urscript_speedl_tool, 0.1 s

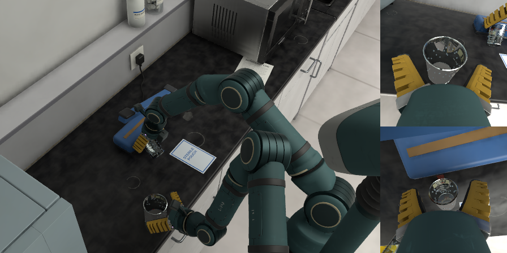R -90 1133 920, -21 96 16, 60 0 80, 77. L -36 1127 634, -77 37 51, 55 0 83, 87. Camera 1197, 4 75 66, 100 -5 0

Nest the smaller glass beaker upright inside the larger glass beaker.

speedl(in_tool([0.001, 0.005, 0.019, 0.00, 0.00, 0.00]), a=5) # right
rq_move(32) # right
speedl(in_tool([-0.004, -0.002, 0.029, 0.00, 0.00, 0.00]), a=5) # left
rq_move(0) # left
